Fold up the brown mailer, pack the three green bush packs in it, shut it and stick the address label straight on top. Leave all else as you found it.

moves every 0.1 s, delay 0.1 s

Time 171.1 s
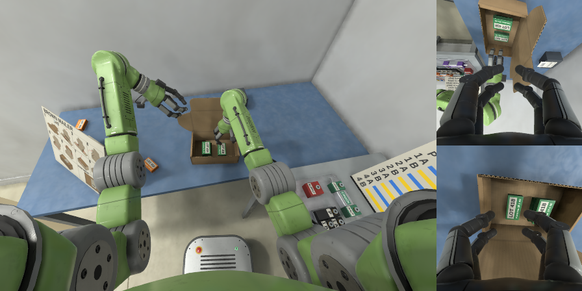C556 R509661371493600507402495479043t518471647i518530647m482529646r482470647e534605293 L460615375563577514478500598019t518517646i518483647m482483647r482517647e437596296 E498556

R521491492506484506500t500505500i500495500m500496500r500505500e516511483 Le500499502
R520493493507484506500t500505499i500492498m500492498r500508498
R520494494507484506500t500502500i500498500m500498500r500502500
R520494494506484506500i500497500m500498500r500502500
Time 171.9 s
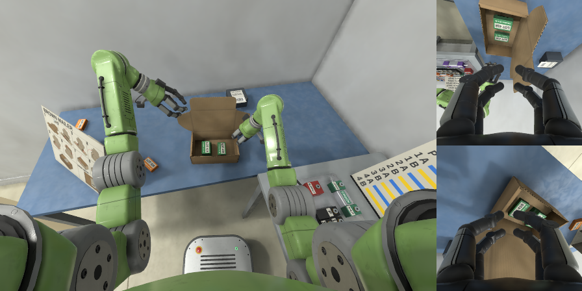C556 R524655368470594518424488436016t518484645i518515645m482515645r482485645e545612281 L460614375563577514478500598019t518517646i518483647m482483647r482517647e437596297 E498556

R520493506506484506500t500500501i500499500m500500501r500500501
R520494509507484506500t500505499i500492498m500493498r500507498
R520494511507484506500t500495502i500507503m500507503r500493503
R519494512507484506500
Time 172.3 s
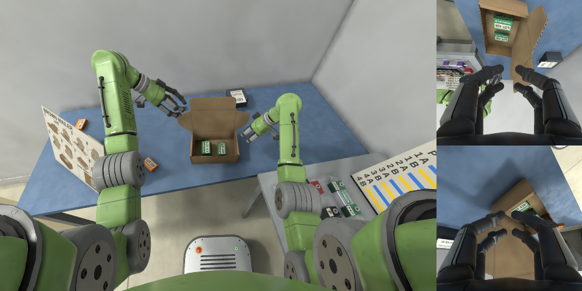C556 R532652371458589518443489419007t518487645i518510644m482511644r482489644e550612284 L460614375563577514478500598019t518517646i518483647m482483647r482517647e437596297 E498556

R519493513507484506500
R520494513507484506500
R520494513507484506500
R519494514507484506500
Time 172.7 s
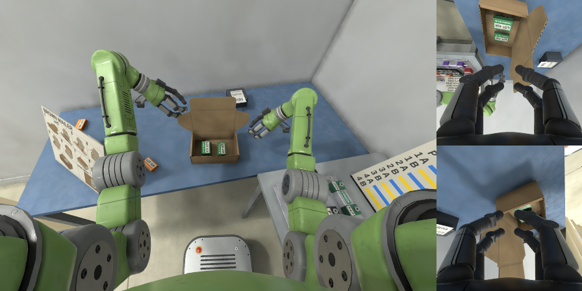C556 R540650376446583514464493407017t518483646i518517647m482517647r482483646e556610292 L460614375563577514478500598019t518517646i518483647m482483647r482517647e437596297 E498556

R519493514507484506500
R518493512506486505500
R511495507504491503500
R504498502502497501500
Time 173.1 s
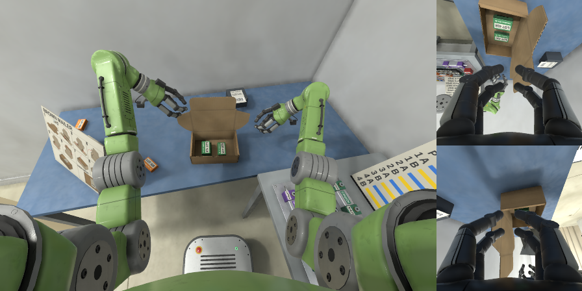C556 R547647382437577508486499401018t518483646i518517647m482517647r482483646e563605302 L460614375563577514478500598019t518517646i518483647m482483647r482517647e436596296 E498556

hold
hold
hold
hold
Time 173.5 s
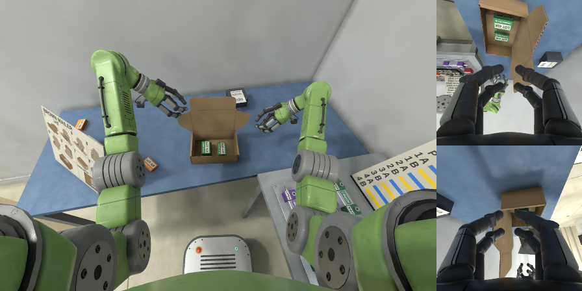C556 R547647382436577509487500401018t518483646i518517647m482517647r482483646e564604303 L460614375563577514478500598019t518517646i518483647m482483647r482517647e437596296 E498556

R499500499
hold
R499499499
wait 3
L493499493501493502500t500506500i500494500m500494500r500506500
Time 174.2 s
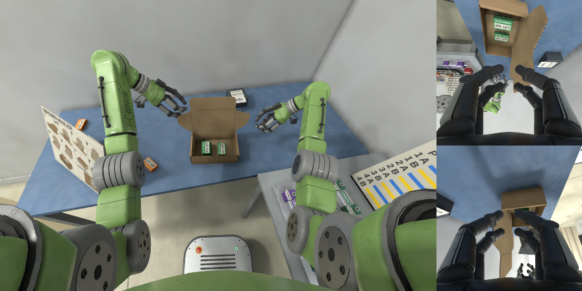C556 R547647383437577509487500401018t518483646i518517647m482517647r482483646e564604303 L460614375563577514478500598019t518517646i518483647m482483647r482517647e436596296 E498556

L487499487501485504500t500510500i500489500m500489500r500511500
L484498483502481505500i500490500m500490500
L484498482502481505500
L484498483502482505500t500502500
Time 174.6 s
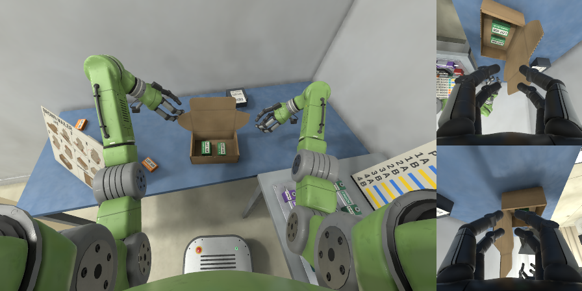C556 R547647382436577508487500401018t518483646i518517647m482517647r482483646e564604303 L456614371555579526462497592035t518526647i518475647m482475647r482525647e437600288 E498556

L484499485501482505500
L484499486501482505500
L485499486501482505500
L485499485501482506500
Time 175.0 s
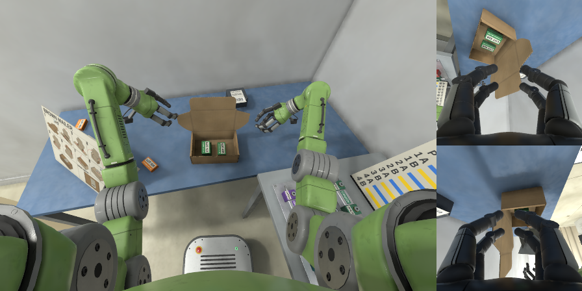C556 R547647383436577508487500401018t518483646i518517647m482517647r482483646e564604304 L449614366541582541439491579039t518528647i518472647m482472647r482528647e439606278 E498556

L485498484501481506500
L484499484502481505500
L485499485502482505500
L485500485501482505500
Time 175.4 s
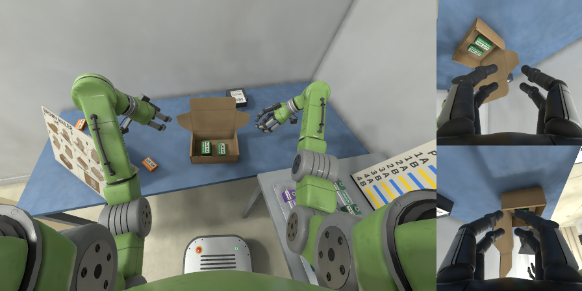C556 R547647383436577508487500401018t518483646i518517647m482517647r482483646e564604304 L442613360522583552421484559040t518528647i518472647m482472647r482528647e442610270 E498556

L485499486501481505500
L484500487501481505500
L484501487501482506500
L485502488501482506500
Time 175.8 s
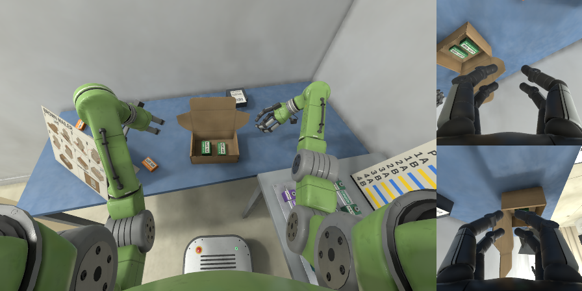C556 R547647383436577508487500401018t518483646i518517647m482517647r482483646e564604304 L435613355501582557409477536040t518528647i518472647m482472647r482528647e444613263 E498556

L485502488502481506500
L484502489502481505500
L484502490502481505500
L484503490501481505500
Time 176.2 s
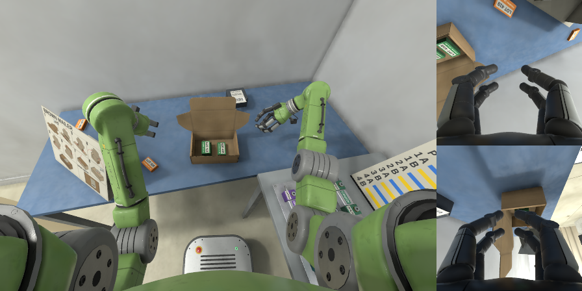C556 R547647383436577509487500401018t518483646i518517647m482517647r482483646e564604304 L427614350477580556405468507040t518528647i518472647m482472647r482528647e447617259 E498556

L484504490501481506500
L485505491501481506500
L485504492502482506500
L484504492502481505500
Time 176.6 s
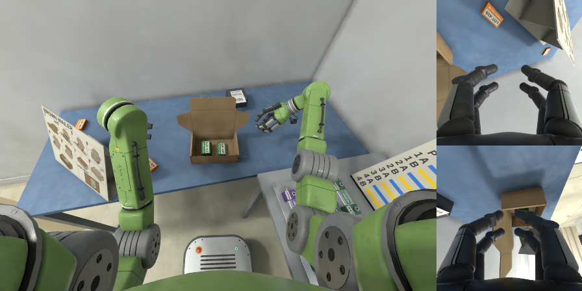C556 R547647383437577509487500401018t518483646i518517647m482517647r482483646e564604304 L421616347459577549409462484040t518528647i518472647m482472647r482528647e448618258 E498556

L484505492502481505500
L483505492502481505500
L484505492502481506500
L484505492501481506500
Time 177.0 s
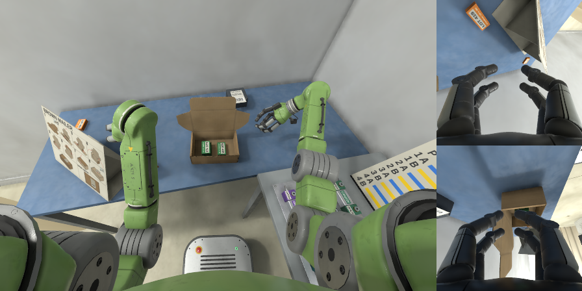C556 R547647383437577509487500401018t518483646i518517647m482517647r482483646e564604304 L414618343442572538420457459040t518528647i518472647m482472647r482528647e448619259 E498556

L483504492501482505500
L483504492502482505500
L483505492502481505500
L484505492502481506500
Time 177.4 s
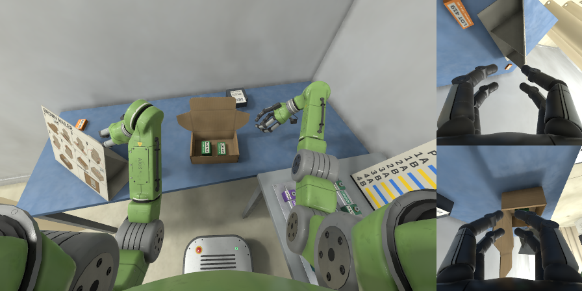C556 R547647383437577509487500401018t518483646i518517647m482517647r482483646e564604304 L406620340429567522437452439040t518528647i518472647m482472647r482528647e448620261 E498556

L485504493501483505500
L490502495501489503500
hold
L499500498
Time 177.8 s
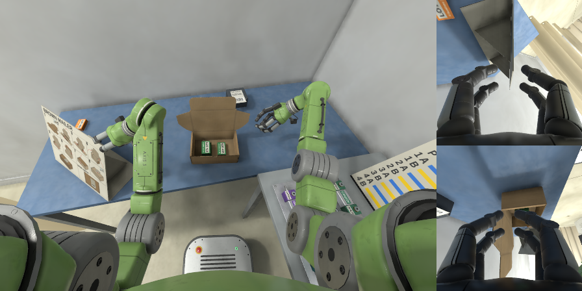C556 R547647383437577509487500401018t518483646i518517647m482517647r482483646e564604303 L400621337421561506456450426040t518528647i518472647m482472647r482528647e448619266 E498556

hold
hold
hold
L500500499
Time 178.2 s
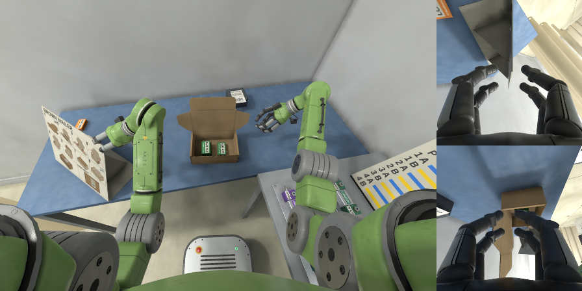C556 R547647383437577509487500401018t518483646i518517647m482517647r482483646e564604304 L400621337421561505456450425040t518528647i518472647m482472647r482528647e448619266 E498556

L500500498
hold
hold
hold
L490505498
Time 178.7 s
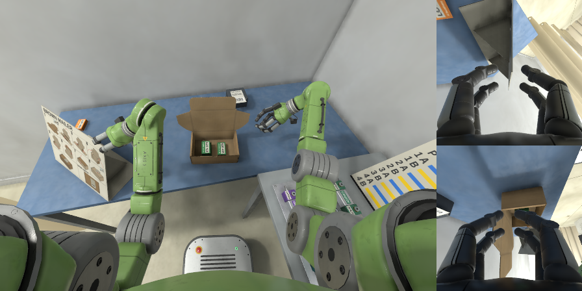C556 R547647383437577509487500401018t518483646i518517647m482517647r482483646e564604304 L400621337421561505456450425040t518528647i518472647m482472647r482528647e448619265 E498556

L481510498501501500500
L476514498
L477514499
L478516500
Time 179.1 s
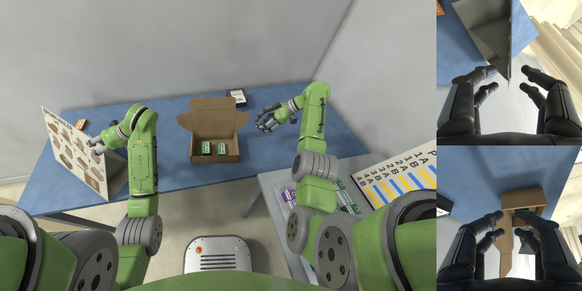C556 R547647383436577509487500401018t518483646i518517647m482517647r482483646e564604304 L393626337421561506456451425040t518528647i518472647m482472647r482528647e447621264 E498556

L478516500
L479516500
L480514500
L487510500
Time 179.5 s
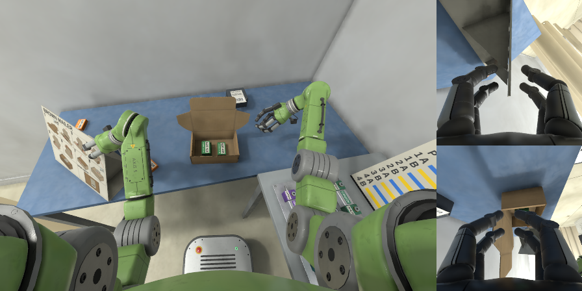C556 R547647383437577509487500401018t518483646i518517647m482517647r482483646e564604304 L384633337421561506456451425040t518528647i518472647m482472647r482528647e445623263 E498556

hold
hold
hold
hold
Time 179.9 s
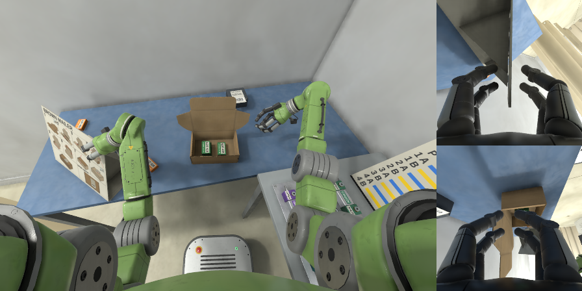C556 R547647383437577509487500401018t518483646i518517647m482517647r482483646e564604304 L382634337421561507456451425040t518528647i518472647m482472647r482528647e445624263 E498556

Lt500497500i500503500m500503500r500497500
Lt500495500i500505500m500505500r500495500
Lt500495500i500505500m500505500r500495500
Lt500495500i500505500m500505500r500495500
Lt500495500i500505500m500505500r500495500
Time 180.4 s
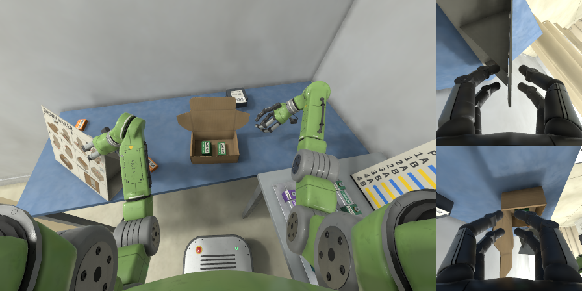C556 R547647383437577509487500401018t518483646i518517647m482517647r482483646e564604304 L382634337421561507455451425030t518523647i518477647m482476647r482524647e445624262 E498556

Lt500495500i500505500m500505500r500495500
Lt500495500i500505500m500505500r500495500
Lt500495500i500505500m500505500r500494500
Lt500495500i500505500m500505500r500495500
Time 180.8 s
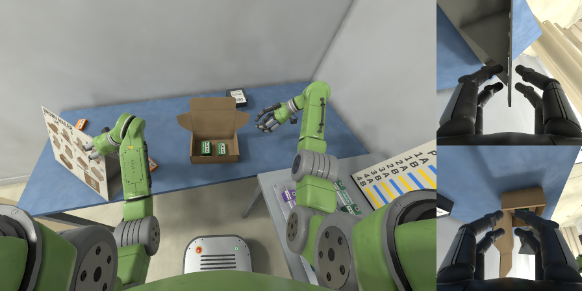C556 R547647383437577509487500401018t518483646i518517647m482517647r482483646e564604304 L382634337421561507456451425019t518517647i518482647m482482647r482518647e445624262 E498556

Lt500495500i500505500m500505500r500494500
Lt500495500i500506500m500506500r500494500
Lt500495500i500506500m500506500r500494500
Lt500495500i500506500m500506500r500494500
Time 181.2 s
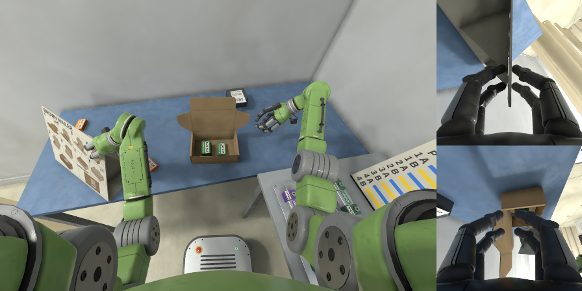C556 R547647383437577509487500401018t518483646i518517647m482517647r482483646e564604304 L382634337421561507456451425007t518511647i518488647m482488647r482512647e445624262 E498556

Lt500495500i500506500m500506500r500494500
Lt500501500i500506500m500506500r500495500
Lt500494497i500509496m500509496r500491496
Lt500488494i500516491m500517491r500483491
Lt500483491i500522487m500522487r500477486
Li500521488
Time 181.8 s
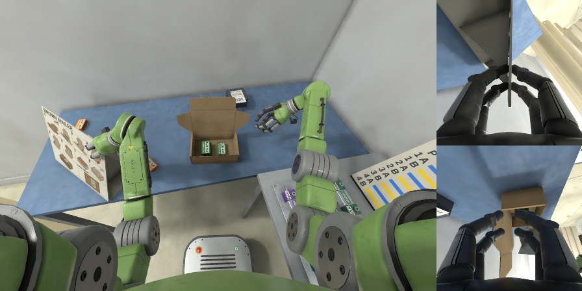C556 R547647383437577509487500401018t518483646i518517647m482517647r482483646e564604304 L382634337421561506456451425000t518507646i518494646m482493647r482507647e445624262 E498556

Lt500485492
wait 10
L499499500500499500500
L498499501500498500500
L496499503500497500500
L495499504501496500500
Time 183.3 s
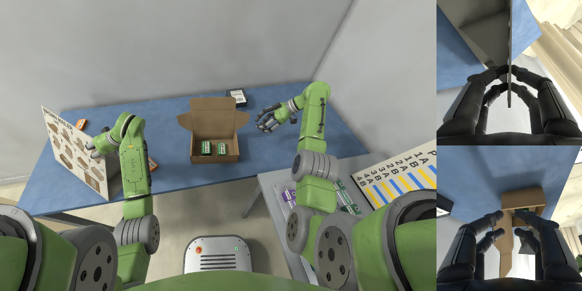C556 R547647383437577509487500401018t518483646i518517647m482517647r482483646e564604304 L381634338421561505456450425000t518507646i518494646m482493646r482506646e444624264 E498556

L494499504501495500500
L493499505500495500500
L491499506500494500500
L490499508500492500500
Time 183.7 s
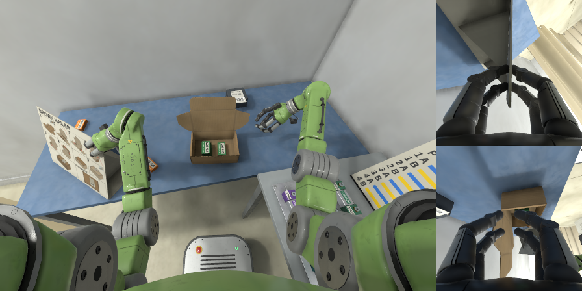C556 R547647383437577509487500401018t518483646i518517647m482517647r482483646e564604303 L379634340421561500461451422000t518507646i518494646m482493646r482506646e443623268 E498556

L489500508500491500500
L489499509501491500500
L489499508501492500500
L489499508500492499500
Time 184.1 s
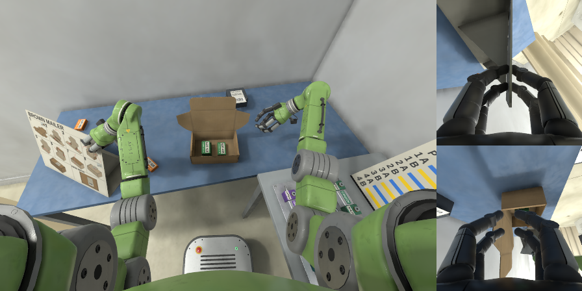C556 R547647383437577509487500401018t518483646i518517647m482517647r482483646e564604303 L375634343421561491471451418000t518507646i518494646m482493646r482506646e441620277 E498556

L490499507500493499500
L492499506501494500500
L494499504501495500500
L495499503500496500500
